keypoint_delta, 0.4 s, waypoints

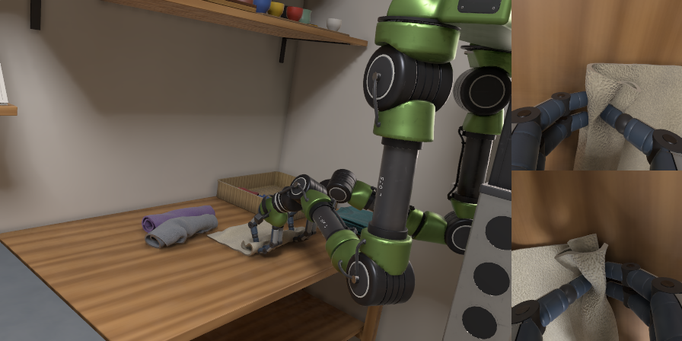R 191 508 1341, -21 96 19, 68 28 -68, 10, tips 0 -13 142, 12 14 144, -12 15 145. L 79 508 1220, -20 96 19, -75 -27 61, 8, tips 0 12 142, 12 -15 144, -12 -13 144. Base. Camera 533, 3 23 97, 99 -13 0

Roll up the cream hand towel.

R497499503509505492495498506t500518492i500484494m500484494 L498499502507503492495498502t500483492i500516494m500514494 B500500500
